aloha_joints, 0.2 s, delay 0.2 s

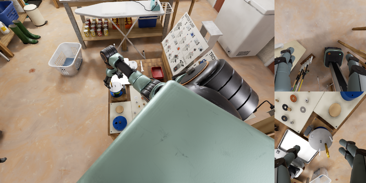R joints 25 16 74 15 -97 -90, 550 -359 993, 3 0 -100, 8 100 0, 100, tips 0 -61 145, 12 56 147, -12 56 147. L joints 30 15 84 14 -114 88, 552 337 1086, 0 0 -100, 0 -100 0, 126, tips 0 75 145, 12 -74 147, -12 -74 147. Torso joints 926. Base. Head -50 57. Camera 100 -53 1674, 35 -42 -84, -76 -64 0
[0.515, 0.263, 1.468, 0.251, -1.986, 1.543, 1.00, 0.000, 0.075, 0.145, 0.012, -0.074, 0.147, -0.012, -0.074, 0.147, 0.431, 0.280, 1.287, 0.256, -1.698, -1.568, 0.79, 0.000, -0.061, 0.145, 0.012, 0.056, 0.147, -0.012, 0.056, 0.147, 0.926, 0.000, 0.000, 0.000, -0.871, 0.993]

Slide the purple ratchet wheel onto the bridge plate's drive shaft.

[0.515, 0.263, 1.469, 0.251, -1.986, 1.543, 1.00, 0.000, 0.075, 0.145, 0.012, -0.074, 0.147, -0.012, -0.074, 0.147, 0.163, 0.462, 1.572, 0.465, -1.715, -1.279, 0.81, 0.000, -0.060, 0.145, 0.012, 0.058, 0.147, -0.012, 0.059, 0.146, 0.926, 0.000, 0.000, 0.000, -0.871, 0.993]
